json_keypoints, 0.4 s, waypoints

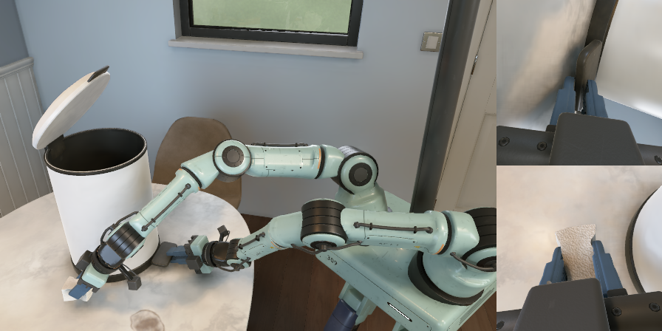R 626 -423 814, 45 -48 -75, -65 -76 9, 33. L 368 -432 771, 47 -80 -37, 17 -32 93, 14. Camera 727 399 1570, -52 -70 -49, -80 59 1
{"right": {"points": [572.0, -365.9, 904.5, 643.1, -403.2, 811.5, 608.8, -443.2, 816.4]}, "left": {"points": [311.4, -335.6, 814.7, 370.6, -437.7, 786.8, 364.7, -426.6, 754.9]}}

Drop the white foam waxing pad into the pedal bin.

{"right": {"points": [515.3, -316.6, 1006.7, 586.5, -358.0, 915.7, 551.1, -395.5, 919.8]}, "left": {"points": [310.5, -334.1, 809.0, 368.5, -434.9, 775.8, 363.0, -424.2, 747.6]}}
